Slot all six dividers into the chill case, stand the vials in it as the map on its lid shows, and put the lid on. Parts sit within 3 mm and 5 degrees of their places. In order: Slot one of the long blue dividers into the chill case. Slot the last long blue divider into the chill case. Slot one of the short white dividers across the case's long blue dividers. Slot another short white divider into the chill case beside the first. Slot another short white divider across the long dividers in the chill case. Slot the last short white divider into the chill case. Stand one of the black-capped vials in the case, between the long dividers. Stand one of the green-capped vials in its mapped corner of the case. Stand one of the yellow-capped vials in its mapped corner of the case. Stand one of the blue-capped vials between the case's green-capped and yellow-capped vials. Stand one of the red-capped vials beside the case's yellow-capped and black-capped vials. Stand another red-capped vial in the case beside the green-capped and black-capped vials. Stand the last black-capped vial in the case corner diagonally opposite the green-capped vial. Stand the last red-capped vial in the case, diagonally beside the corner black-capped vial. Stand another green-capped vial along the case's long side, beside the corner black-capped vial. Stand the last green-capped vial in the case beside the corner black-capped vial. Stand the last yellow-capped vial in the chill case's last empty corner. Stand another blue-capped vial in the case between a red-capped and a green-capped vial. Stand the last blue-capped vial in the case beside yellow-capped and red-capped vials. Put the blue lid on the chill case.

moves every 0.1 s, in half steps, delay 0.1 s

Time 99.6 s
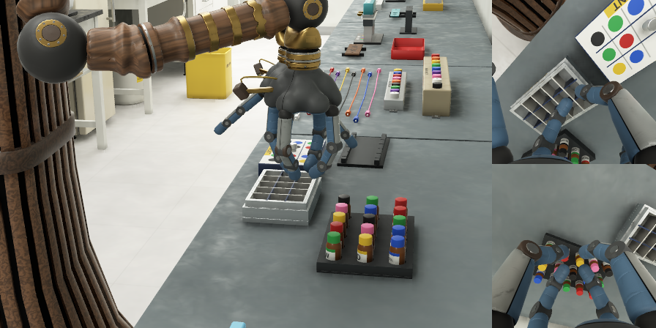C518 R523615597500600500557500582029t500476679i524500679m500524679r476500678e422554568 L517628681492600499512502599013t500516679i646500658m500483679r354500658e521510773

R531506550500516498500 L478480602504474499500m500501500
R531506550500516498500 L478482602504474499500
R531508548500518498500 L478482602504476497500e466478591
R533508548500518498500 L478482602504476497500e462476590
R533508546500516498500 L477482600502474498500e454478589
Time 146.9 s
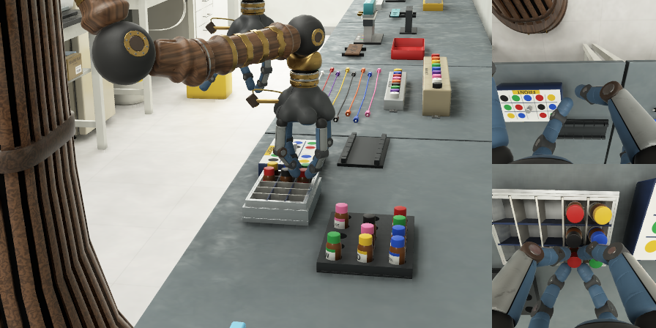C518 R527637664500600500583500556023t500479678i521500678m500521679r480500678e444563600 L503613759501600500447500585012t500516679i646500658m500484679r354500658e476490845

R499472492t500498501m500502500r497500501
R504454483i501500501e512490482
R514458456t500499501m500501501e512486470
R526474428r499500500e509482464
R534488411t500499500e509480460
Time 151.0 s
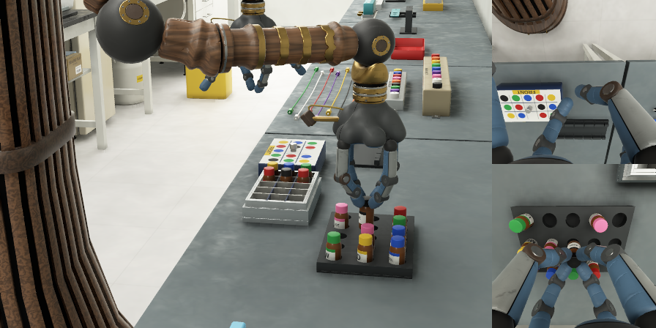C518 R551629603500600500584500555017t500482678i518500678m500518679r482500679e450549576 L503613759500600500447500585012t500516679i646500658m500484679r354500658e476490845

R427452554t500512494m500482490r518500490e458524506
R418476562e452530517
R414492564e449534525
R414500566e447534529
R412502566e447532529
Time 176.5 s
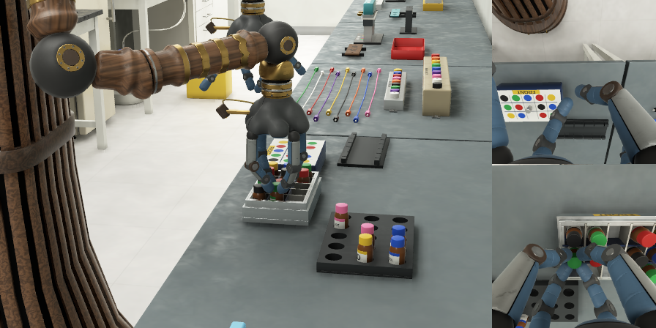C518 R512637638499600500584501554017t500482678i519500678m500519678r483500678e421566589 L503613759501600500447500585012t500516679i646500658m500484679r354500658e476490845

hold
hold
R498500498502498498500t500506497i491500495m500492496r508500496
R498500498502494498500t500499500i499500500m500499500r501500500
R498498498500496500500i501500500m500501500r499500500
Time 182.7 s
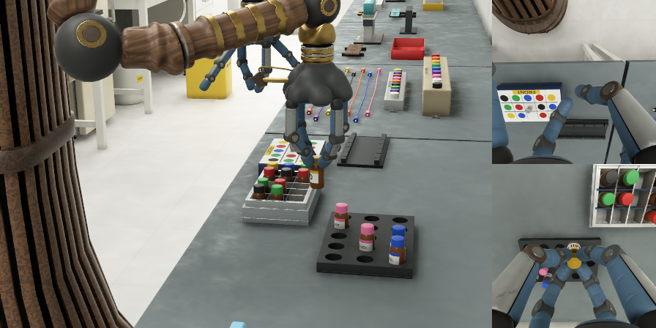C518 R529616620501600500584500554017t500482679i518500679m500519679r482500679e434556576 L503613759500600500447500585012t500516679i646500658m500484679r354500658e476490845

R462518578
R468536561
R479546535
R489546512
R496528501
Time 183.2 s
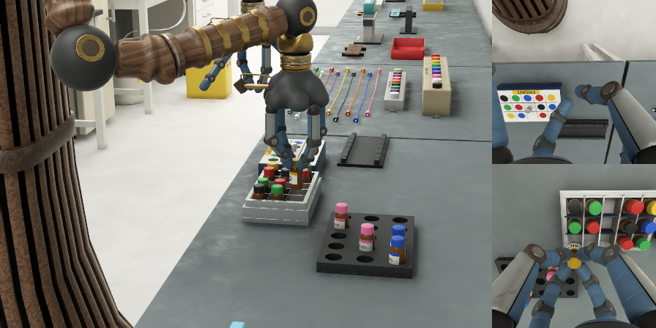C518 R521625636500600500584500554017t500482679i518500679m500519679r482500679e430562586 L503613759501600500447500585012t500516679i646500658m500484679r354500658e476490845

R498508498
hold
hold
R498512500
R498530500
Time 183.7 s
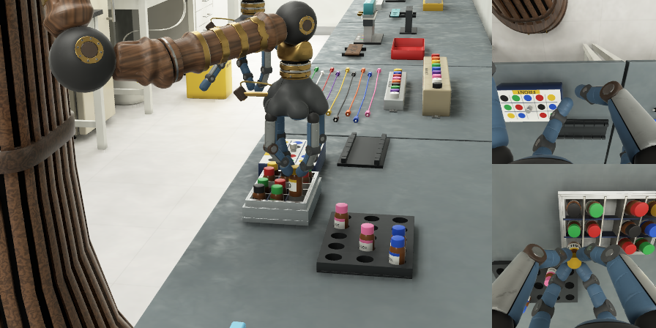C518 R522627636500600500584500554017t500482679i518500679m500519679r482500679e429563587 L503613759501600500447500585012t500516679i646500658m500484679r354500658e476490845

R498538498
R498536498500500500500
R498528498i483499490m501482490r517501490
R496522499
hold
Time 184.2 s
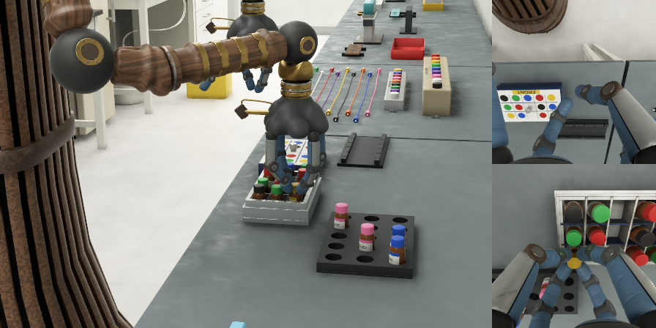C518 R522637637500600500584500554017t500482679i518500679m500519679r482500679e429564588 L503613759501600500447500585012t500516679i646500658m500484679r354500658e476490845

hold
hold
hold
R498500498500498500500t500506497i491500496m500491496r509500496
R498500498500494500500t500501500i499500500m500499500r501500500
R498498498t500499500i501500500m500501500r499500500
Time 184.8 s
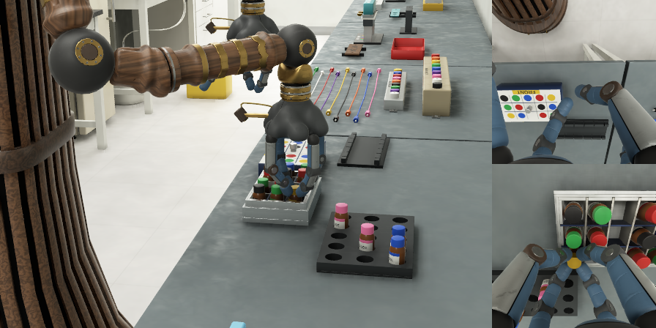C518 R521638637500600500583500555017t500482679i519500679m500519679r482500679e429564589 L503613759501600500447500585012t500516679i646500658m500484679r354500658e476490845

Rt500498499i502500499m500502499r499500499
Rt500498499i502500499m500502499r498500499
R498498498t500498500i502500500m500503500r497500500
Rt500497500i504500500m500504500r496500500
R498492498t500497500i503500500m500503500
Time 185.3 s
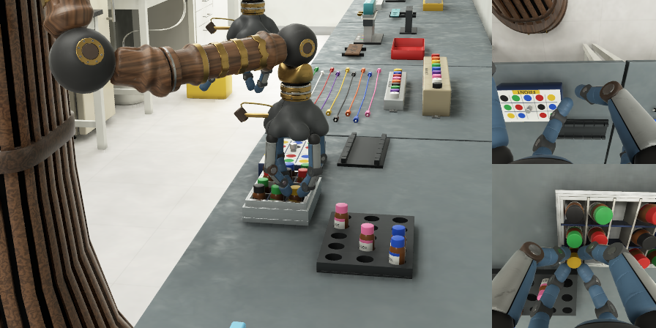C518 R522638637500600500583500556024t500479679i522500679m500522679r478500679e429564588 L503613759500600500447500585012t500516679i646500658m500484679r354500658e476490845

R499472496
R506454487
R526458466t500499500e529482476
R545472443e540474470
R557486430e545472472
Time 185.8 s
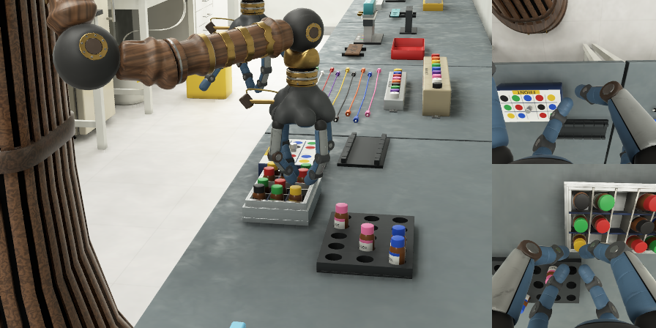C518 R526629632500600500583500556029t500476678i524500679m500525679r476500679e432562585 L502613759501600500447500585012t500516679i646500658m500484679r354500658e476490845

R560496425e545470474
R560498425500502500500e545468474
R558498425e545468476
R559498427e545466478
R558496425e548464479
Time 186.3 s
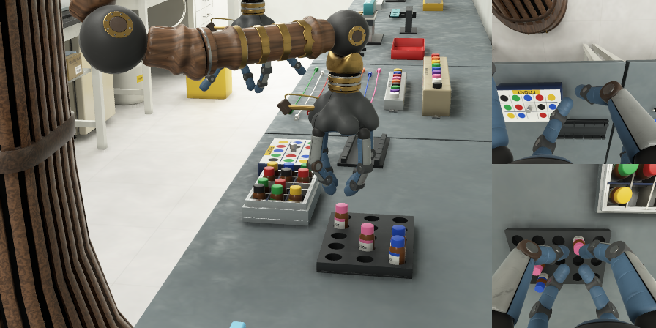C518 R543629611499600500583501556030t500476678i524500679m500525679r476500679e444553578 L503613759501600500447500585012t500516679i646500658m500484679r354500658e476490845

R560496425499502496500e548462483
R560498425
R557502428
R552506434
R534520457
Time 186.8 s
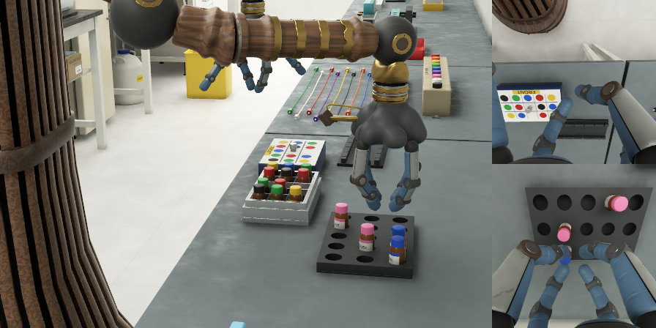C518 R561629591499600500584500555030t500476678i524500679m500525679r476500679e457543573 L503613759501600500447500585012t500516679i646500658m500484679r354500658e476490845

R515530480
R501522494
hold
hold
hold
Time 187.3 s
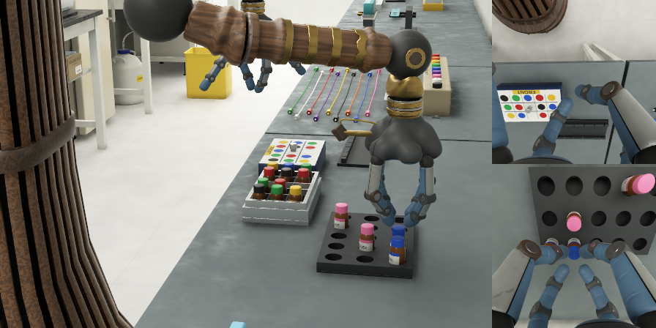C518 R565634587500600500584500555030t500476678i524500679m500525679r476500679e463540575 L503613759501600500447500585012t500516679i646500658m500484679r354500658e476490845

R496512499500504500500
R496524499500506500500
R496526501500504500500
R498520500
R498510500
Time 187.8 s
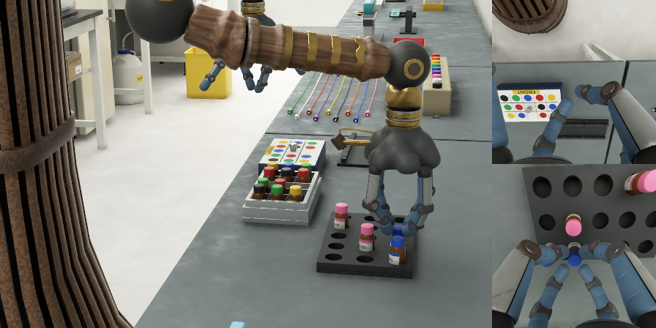C518 R564639587500600500585500552030t500476678i524500679m500525679r476500679e463541577 L503613759501600500447500585012t500516679i646500658m500484679r354500658e476490845

hold
hold
hold
R498498498500498500500t500502500i498500500m500497500r502500500
R498498498500494500500t500504500i496500500m500495500r504500500
Rt500504500i496500500r505500500
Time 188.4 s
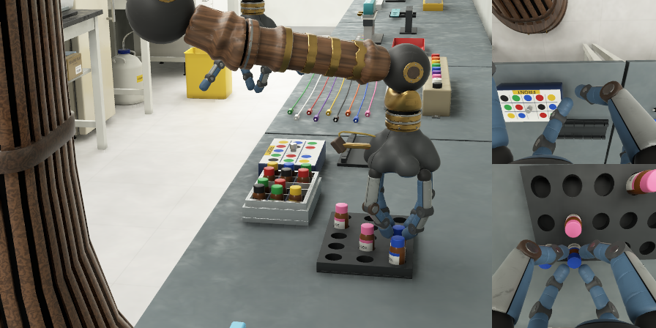C518 R564640587500600500585500553029t500476679i524500679m500524679r476500679e463541577 L502613759501600500447500585012t500516679i646500658m500484679r354500658e476490845

Rt500504500i495500500m500495500r505500500
Rt500504500i495500500m500495500r505500500
Rt500502500i495500500m500497500r502500500
Rt500503498i494500497m500494497r506500497
R496496501t500508495i488500492m500487492r513500492
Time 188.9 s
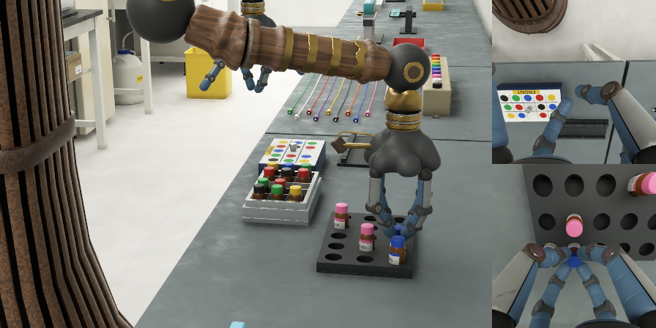C518 R564639587500600500584500555020t500480679i520500680m500519680r481500680e463541577 L503613759501600500447500585012t500516679i646500658m500484679r354500658e476490845

R496474501t500512493i483500489m500482489r518500489
R494446503t500511494e497488480
R486424514e488490473
R474416528m500484491e481498476
R460420546e476506485
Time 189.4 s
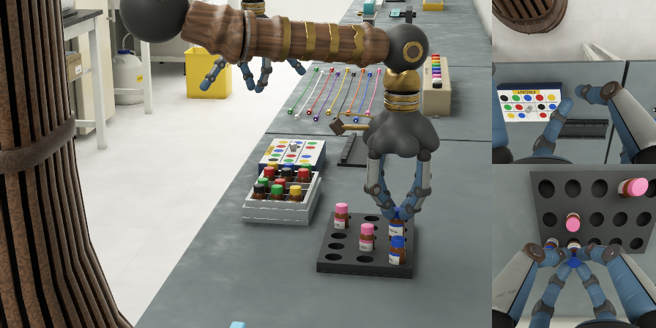C518 R563629588500600499584500555017t500481678i519500678m500518678r482499678e460540573 L503613759500600500447500585012t500516679i646500658m500484679r354500658e476490845

R453432557e475512493
R445458568e473522506
R436484577e470530516
R433496584e469534522
R432500582e469534526
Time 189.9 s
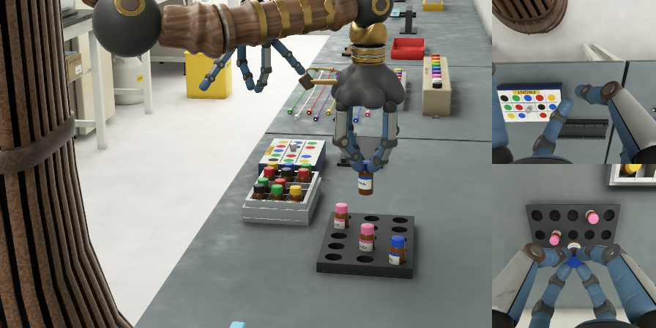C518 R550614605501600499584500555017t500481678i519500678m500518678r482499678e450546572 L502613759501600500447500585012t500516679i646500658m500484679r354500658e476490845

R432502582e470532528
R432502582e472530530
R434500580
R434500580
R434500580
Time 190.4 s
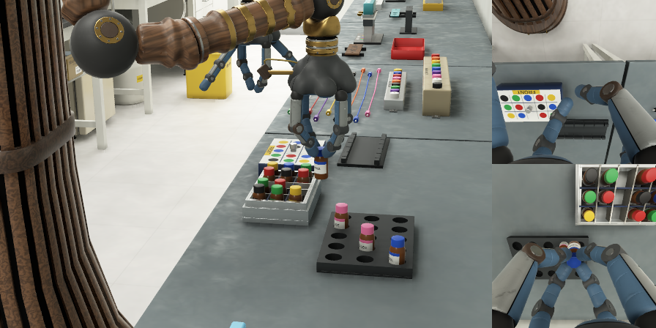C518 R532614628501600500584500555017t500481678i519500678m500518678r482499678e439556579 L502613759501600500447500585012t500516679i646500658m500484679r354500658e476490845

R434500580
R434502580
R436508575500502502500e480520531
R444526564
R456546548
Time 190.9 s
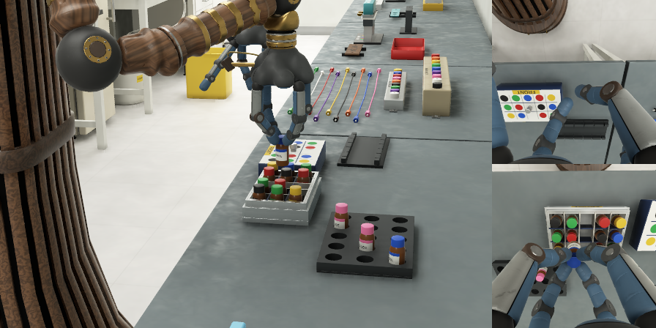C518 R514615651500600500584500554017t500481678i519500678m500518678r482499678e431564589 L503613759500600500447500585012t500516679i646500658m500484679r354500658e476490845

R472554530
R486546512
R494526503
hold
hold
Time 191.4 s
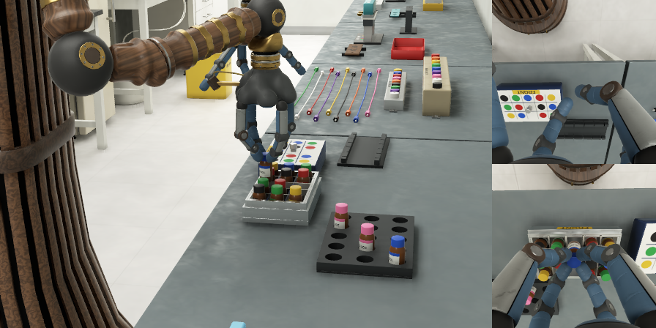C518 R507627658500600499584501554017t500481678i519500678m500518678r482499678e427566593 L503613759501600500447500585012t500516679i646500658m500484679r354500658e477490844

hold
hold
R497514496
R497530496
R495536497
R496536499502498498500
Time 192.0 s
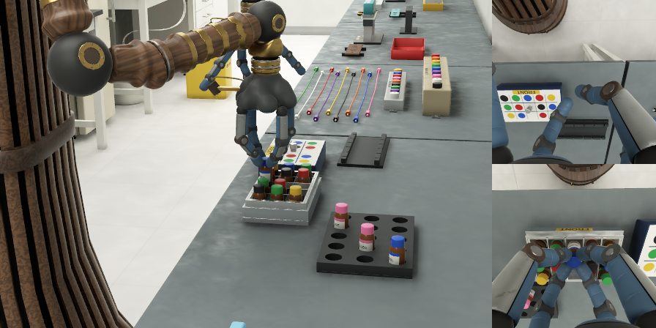C518 R507630658499600500584501554017t500481678i519500678m500518678r482499678e427566593 L503613759501600500447500585012t500516679i646500658m500484679r354500658e476490845

R498530498
R498520498
R496510499
hold
R498498498
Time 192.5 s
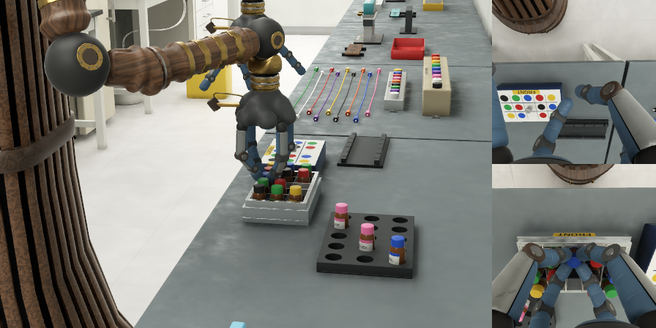C518 R507638658500600500584500555017t500481678i519500678m500518678r482499678e426566592 L503613759501600500447500585012t500516679i646500658m500484679r354500658e476490845

hold
Rt500508495i488500493m500488493r512500493
R498498498500498500500t500503499i496500498m500496498r504500498
R498498498500496500500t500499500i501500500m500501500r499500500
R498498498500496500500t500499500i501500500m500501500r499500500
Rt500498500i502500500m500502500r498500500
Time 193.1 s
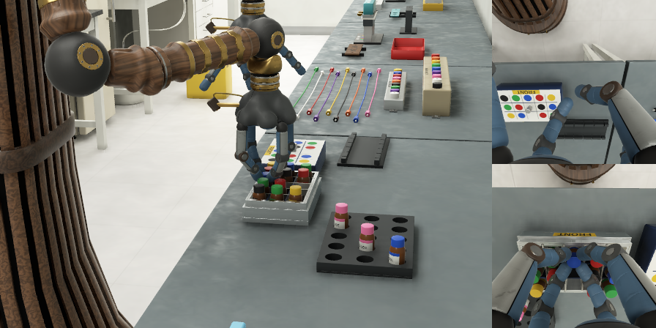C518 R507638658500600500583500556019t500480679i520500679m500519679r481500679e426566592 L503613759501600500447500585012t500516679i646500658m500484679r354500658e476490845

Rt500498500i502500500m500502500r498500500
Rt500497500i503500500m500503500r497500500
R498496498t500498500m500503500r497500500
R498492498m500503500r497500500
R501468494t500499500
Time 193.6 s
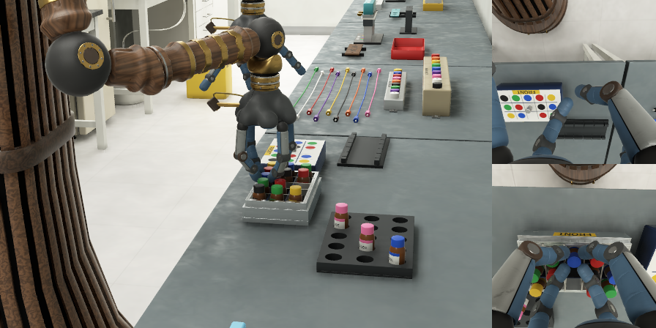C518 R507637658500600500583500557026t500477679i523500679m500522679r478499679e426566592 L503613759501600500447500585012t500516679i646500658m500484679r354500658e476490845

R508446483i501500500
R526452454
R544468425
R553484412
R556496408500502500500
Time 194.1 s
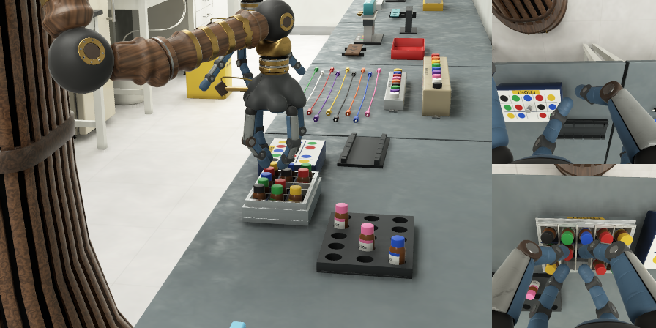C518 R513627649500600500582500557029t500476679i524500679m500524679r476499679e429563587 L502613759501600500447500585012t500516679i646500658m500484679r354500658e476490845

R558498407
R558498407
R556498408
R556498408
R556498408
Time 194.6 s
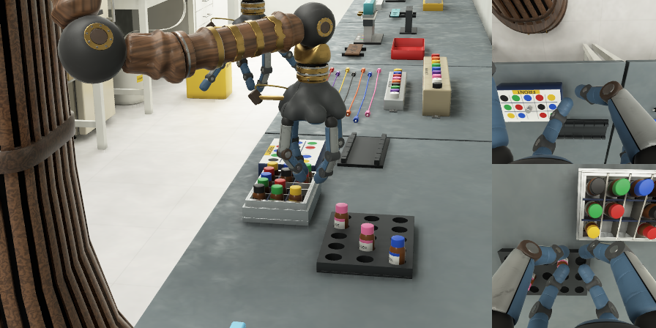C518 R530627624499600500583500556029t500476679i524500679m500524679r476499679e436557578 L503613759501600500447500585012t500516679i646500658m500484679r354500658e476490845

R556498408500502498500
R556498408
R556498408e547460473
R556498408e551456475
R556498410e552458481
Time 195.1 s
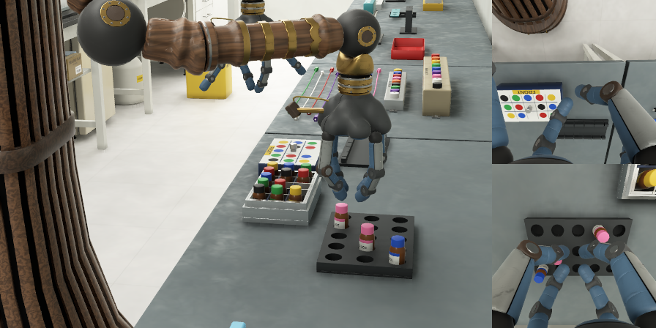C518 R547627598499600500583500555029t500476679i524500679m500524679r476499679e446547571 L503613759501600500447500585012t500516679i646500658m500484679r354500658e476490845

R553504414
R548514421500502498500
R531528445
R514536472
R503526490498500498500
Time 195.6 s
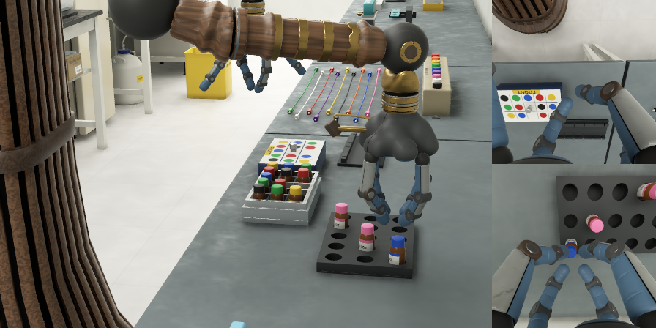C518 R561630576499600501584500554029t500476679i524500679m500524679r476499679e459538568 L503613759501600500447500585012t500516679i646500658m500484679r354500658e476490845

hold
hold
hold
hold
R498512500500502500500
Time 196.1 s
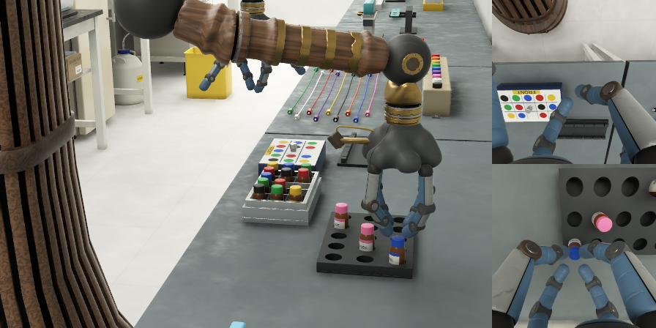C518 R562634575500600500584500554029t500476679i524500679m500524679r476499679e460538570 L502613759501600500447500585012t500516679i646500658m500484679r354500658e476490845

R498524502500506500500
R498526502
R498520500
hold
R498500498
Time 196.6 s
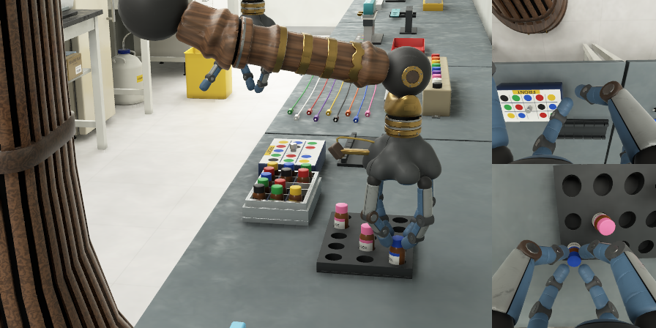C518 R562639575500600500585500552029t500476679i524500679m500524679r476499679e461539572 L503613759501600500447500585012t500516679i646500658m500484679r354500658e476490845

hold
hold
R498498500500498500500t500502500i498500500m500497500r503501500
R498500500500494500500t500504500i495500500m500495500r505501500
Rt500504500m500495500
Rt500504500i495500500m500495500r505500500
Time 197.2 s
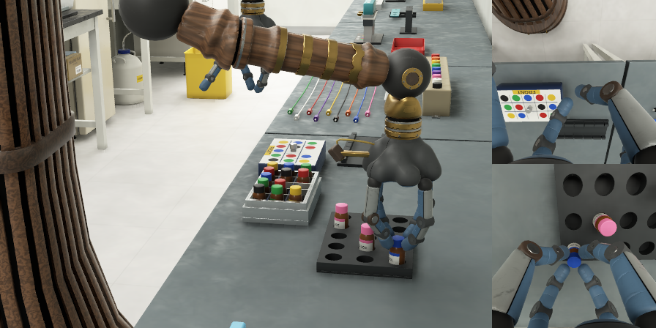C518 R562640575500600500584500554025t500478679i523500679m500522679r478500679e461539572 L503613759501600500447500585012t500516679i646500658m500484679r354500658e476490845

Rt500504500i495500500m500495500r505500500
Rt500501500i498500499m500498499r502500499
Rt500504497i492500495m500492495r508500495
R496494501t500509494i486500491m500485491r514500491
R496472501t500512493i482500489m500482489r518500489
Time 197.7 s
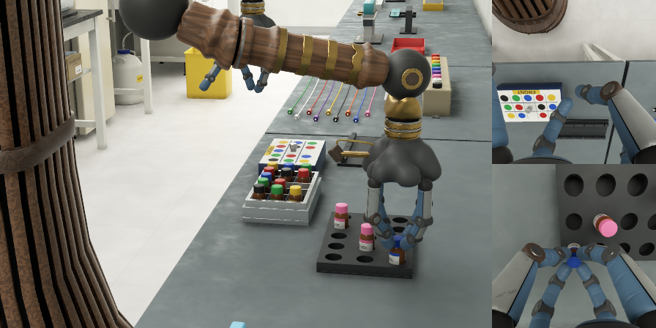C518 R562640575500600500584500554018t500481679i519500679m500518679r481500679e461539572 L503613759501600500447500585012t500516679i646500658m500484679r354500658e476490845

R494446503t500511494i483501490m500483490r517500490e495488480
R488424518i484501491r516500491e489488475
R478414533m500484491e481496478
R469420551e480502485
R463432566
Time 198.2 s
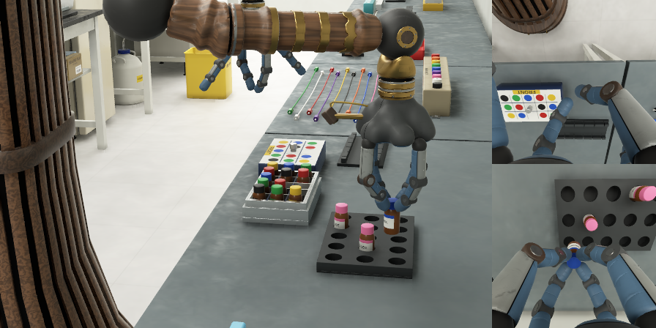C518 R559622580501600499584500554017t500481678i518500678m500518678r482500678e456538567 L502613759500600500447500585012t500516679i646500658m500484679r354500658e476490845

R456458579
R451484587
R448498592
R448500594e483528525
R446500594e485526524
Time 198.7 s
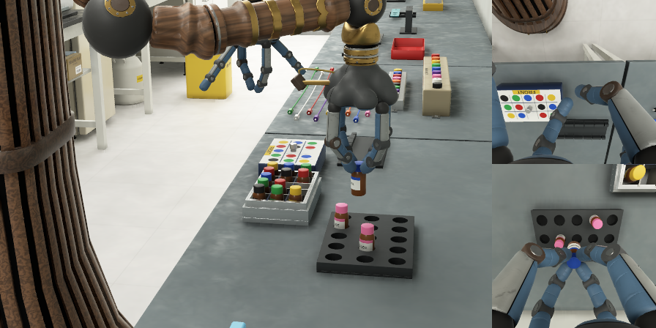C518 R546614603500600500584500554017t500481678i518500678m500518678r482500678e448545569 L503613759500600500447500585012t500516679i646500658m500484679r354500658e476490845

R446500590e486526528
R448500590
R450500590
R448502590
R449508588
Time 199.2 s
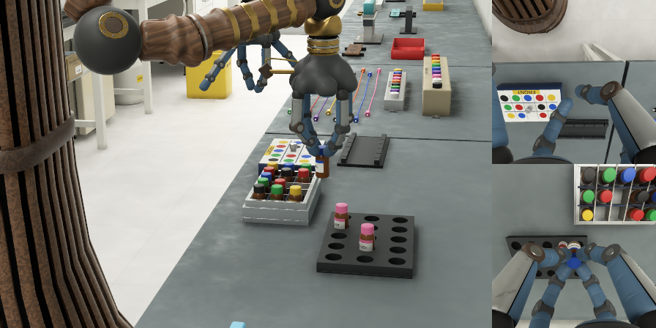C518 R532614629500600500584500554017t500481678i518500678m500518678r482500678e442553577 L503613759501600500447500585012t500516679i646500658m500484679r354500658e476490845

R458528574e492522533
R465546557e492518527
R478552533
R488546514
R494526501
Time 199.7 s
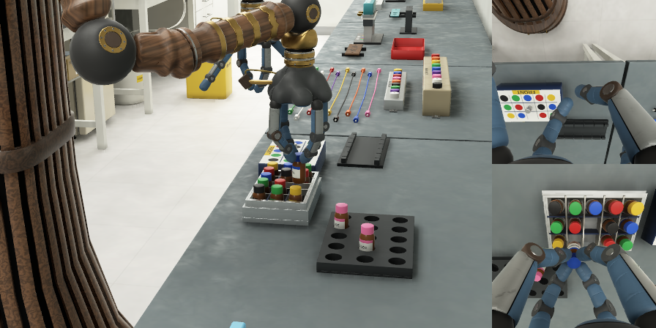C518 R524625645500600499584500554017t500481678i518500678m500518678r482500678e438560585 L503613759501600500447500585012t500516679i646500658m500484679r354500658e476490845

R496508499
hold
hold
R498512498
R498530498
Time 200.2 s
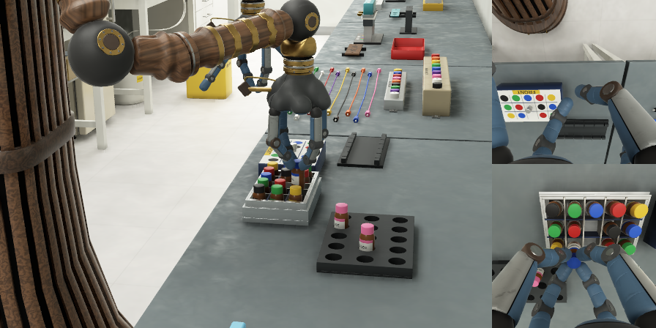C518 R523627645500600500584500554017t500481678i518500678m500518678r482500678e437560586 L503613759501600500447500585012t500516679i646500658m500484679r354500658e476490845

R498538498
R498536498
R496530499
R496522499i484500491
hold
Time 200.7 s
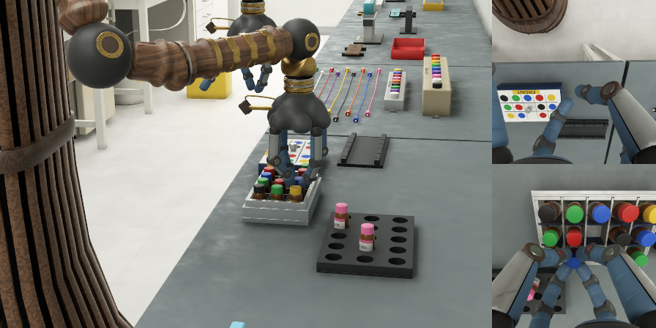C518 R523637645500600500584500554017t500481678i518500678m500518678r482500678e436562588 L503613759501600500447500585012t500516679i646500658m500484679r354500658e476490845

R498502498
hold
hold
R498498498500498500500t500508496i488500494m500488494r512500494 L507502479t500503500m500497500
R498498498500496500500t500503499i496500498m500496498r504500498 L519504459t500508500m500493500
R498498498t500499500i501500500m500501500r499500500 L525506448t500507500m500493500
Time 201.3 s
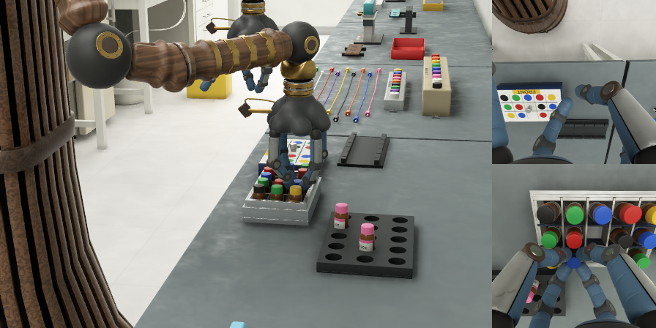C518 R523638645500600500584500555017t500481678i518499678m500518678r482500678e436562589 L503614757501600500446500584013t500516679i646500658m500484679r354500658e478491844

Rt500499500i501500500m500501500r499500500 L528508442
R498498498t500498499i502500499m500502499r498500499 L532510435
Rt500498499i502500499m500502499r498500499 L531510433500500500500e553528446
R498496498t500497500i502500500m500502500r498500500 L533508433
R498492498t500498500m500503500r497500500 L533510433
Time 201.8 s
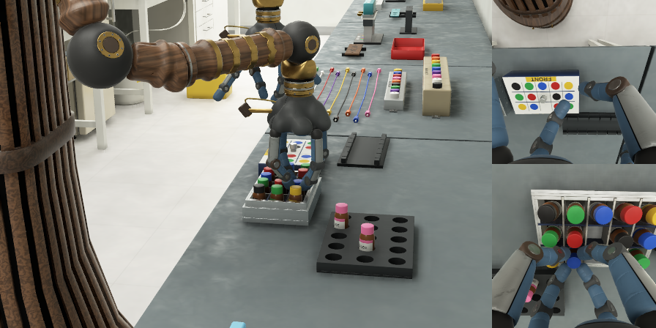C518 R523638645500600500583500556022t500479678i521499678m500520678r479500678e436562588 L512616741500600500447500584027t500523679i646500658m500477679r354500658e491499831

R496472499t500499501i502500501m500503501r497500501 L533514433
R495450495t500499501 L532516435
R491434481e503486475 L525524444
R485430464e495484466 L520532457
R478446440500500500500i501501500e478486459 L515538466
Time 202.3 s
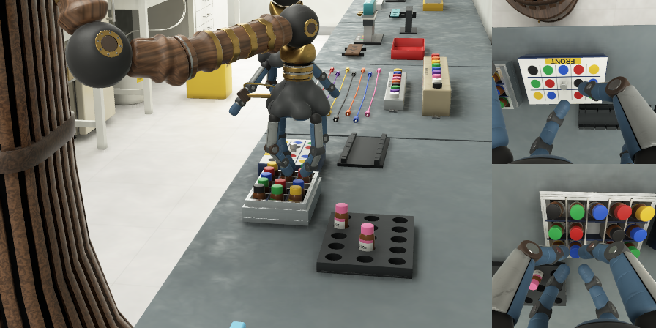C518 R523628644500600500583500556028t500476679i523499679m500524679r476500679e436560585 L522621724500600500446499584027t500523679i646500658m500477679r354500658e501507816

R469466423 L511542474
R467478410 L504542485
R465486408 L501536494
R465488406500502502500 L500520500
R465488408
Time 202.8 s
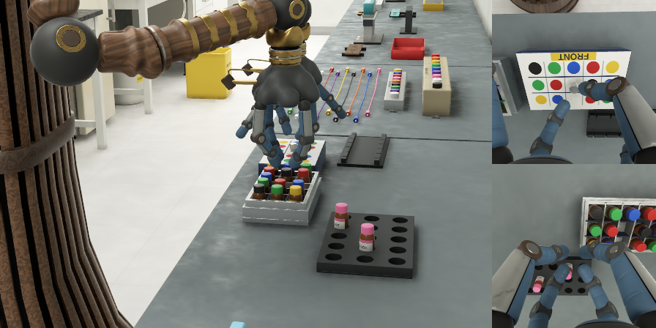C518 R515618623501600500583499556028t500476679i524500679m500524679r476500679e424557572 L525633717500600500446500584027t500523679i646500658m500477679r354500658e503515808

R467488410
R467490410
R465488410498502500500
R465488410
R465488410
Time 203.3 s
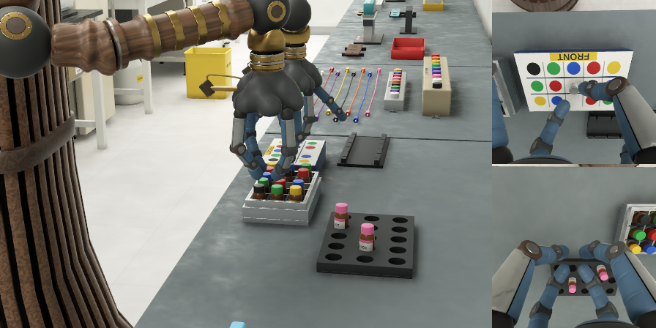C518 R506615597501600500584499555028t500476679i524500679m500524679r476500679e408550561 L525634718500600500447500584027t500523679i646500658m500477679r354500658e502516808

R468488414
R474490431
R481492452500502502500
R489496475
R495498495
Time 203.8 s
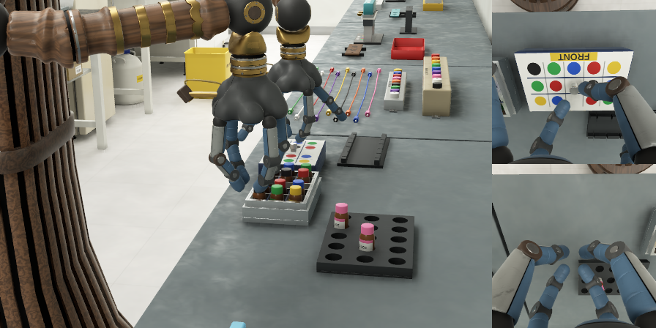C518 R499613576500600500584500554028t500476679i524500679m500524679r476500679e397544554 L525634717500600500447500584027t500523679i646500658m500477679r354500658e502516808

hold
hold
hold
hold
R499498504 L496500503
L497500505
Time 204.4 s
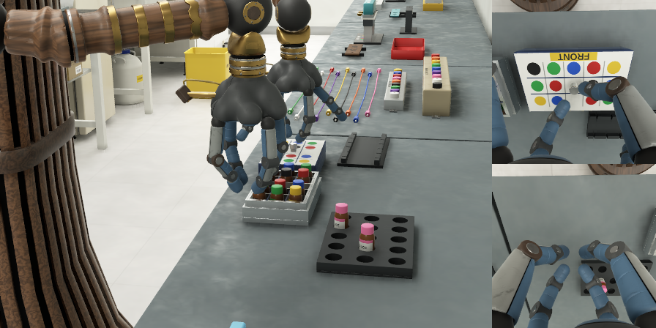C518 R499613575500600500584500554028t500476679i524500679m500524679r476500679e396544553 L525634718500600500447500585027t500523679i646500658m500477679r354500658e502516808

hold
hold
hold
L498512500e507502489
L500526500
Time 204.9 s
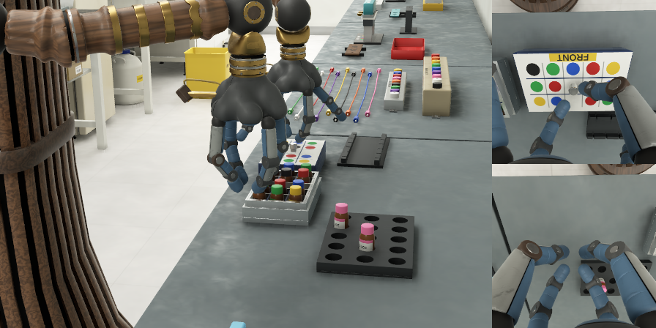C518 R499613576500600500584500554028t500476679i524500679m500524679r476500679e397544553 L525634718500600500446500584027t500523679i646500658m500477679r354500658e502516808

L500528500
L498522500
L496512501
hold
hold
